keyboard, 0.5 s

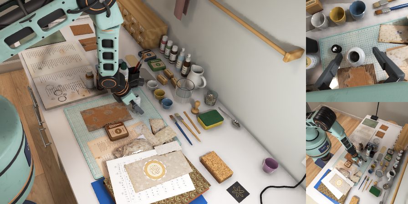R 33 841 827, 48 84 25, 46 0 -89, 80. Camera 883, 8 70 71, 99 -12 0

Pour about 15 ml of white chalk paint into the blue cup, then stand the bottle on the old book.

> d1 x40
